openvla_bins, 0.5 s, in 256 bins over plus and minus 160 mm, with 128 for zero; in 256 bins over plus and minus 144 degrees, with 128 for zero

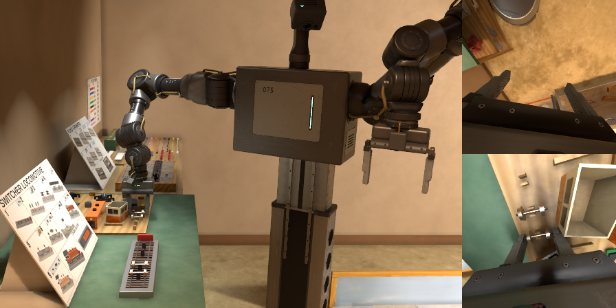R -338 210 1736, -4 98 21, -99 -2 -10, 51. L 350 61 1015, -4 98 21, 89 13 -44, 110. Base. Camera 605, 4 -98 -21

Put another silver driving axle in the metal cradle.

132 83 111 128 128 128 92 128 128 128 128 128 128 255 128 128 128
